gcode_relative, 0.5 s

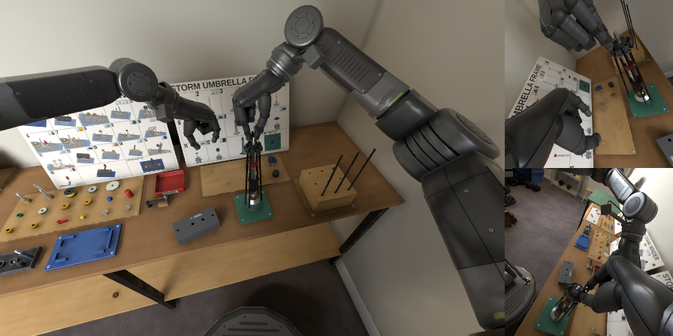R 487 12 292, -22 0 -98, -16 99 4, 0, tips 15 37 125, 16 53 126, 7 45 66, -10 41 59, -22 41 53. L 537 140 222, 0 0 -100, -57 82 0, 20, tips 15 -22 124, 15 -71 125, 6 -44 75, -10 -41 66, -21 -39 59. Base. Head 1 44. Camera 112 3 593, 67 1 -74, 2 -100 0

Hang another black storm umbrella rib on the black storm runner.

T1 G91 G1 X0.0 Y0.0 Z0.0 A0.0 B0.0 C0.0 S12.3
T1 M100 (thumb) 0.0 -10.0 -0.7
T1 M100 (index) -1.9 17.2 0.2
T1 M100 (middle) 0.0 -1.0 4.1
T1 M100 (ring) 0.3 0.6 1.6
T1 M100 (little) -0.4 0.0 2.1
T2 G91 G1 X0.0 Y0.0 Z0.0 A0.0 B0.0 C0.0 S20.3
